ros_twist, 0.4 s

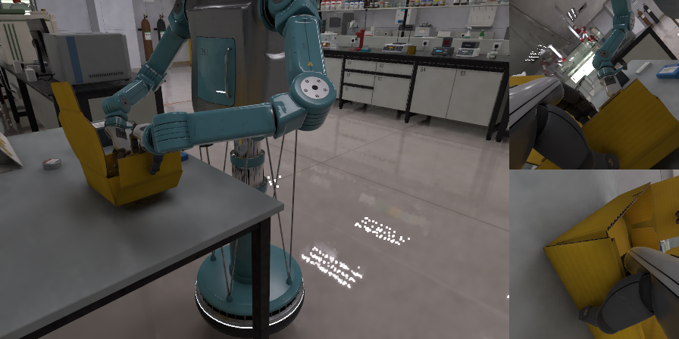R 432 -136 821, 48 0 -88, 0 100 0, 3, tips 14 37 124, 19 56 124, 4 56 124. L 431 144 945, -1 -50 -87, 1 87 -50, 48, tips 15 -15 124, 21 -78 125, 4 -78 125. Base. Camera 720 873 1247, -60 -69 -41, -75 66 -1

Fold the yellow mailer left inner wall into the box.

right_twist: {linear: {x: 0.000, y: 0.000, z: 0.000}, angular: {x: 0.00, y: 0.00, z: 0.00}}
right_gripper: {position: 0.000}
right_thumb: {thumb_x: 0.000, thumb_y: 0.000, thumb_z: 0.000}
right_index: {index_x: 0.000, index_y: 0.000, index_z: 0.000}
right_middle: {middle_x: 0.000, middle_y: 0.000, middle_z: 0.000}
left_twist: {linear: {x: -0.003, y: -0.162, z: 0.007}, angular: {x: 0.01, y: 0.00, z: 0.00}}
left_gripper: {position: 0.045}
left_thumb: {thumb_x: 0.000, thumb_y: -0.004, thumb_z: 0.000}
left_index: {index_x: 0.000, index_y: 0.000, index_z: 0.000}
left_middle: {middle_x: 0.000, middle_y: 0.000, middle_z: 0.000}
cmd_vel: {linear: {x: 0.000, y: 0.000}, angular: {z: 0.000}}
